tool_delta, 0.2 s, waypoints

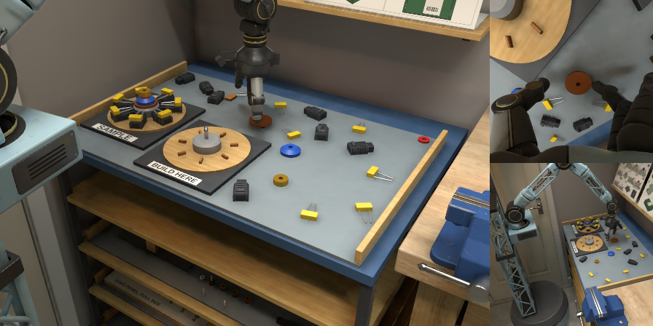R 22 640 1288, -1 100 -1, -12 1 99, 80, tips 0 -53 176, 30 125 157, 0 50 178, -30 124 157. Camera 718, 0 54 84, 100 0 0

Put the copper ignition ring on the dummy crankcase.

R480517503499499499501t500499500i500500500m500500500r500500500
